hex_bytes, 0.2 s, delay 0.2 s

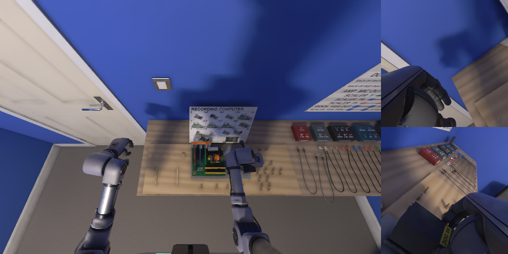R 373 812 141, 0 100 0, 100 0 0, 34, tips 15 23 124, 23 72 126, 5 72 125, -12 43 55, -28 40 51. L -330 680 172, 0 100 0, 3 0 -100, 21, tips 15 -29 125, 22 -65 125, 5 -64 125, -11 -40 66, -27 -37 59. Base. Head 0 66. Camera 926, 0 91 41, 100 0 0

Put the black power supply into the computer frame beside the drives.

7FE814849800800800CD3800800800800800800800800800800800800800800800800800800800800800C91800800800800800800800800800800800800800800800800800800800800
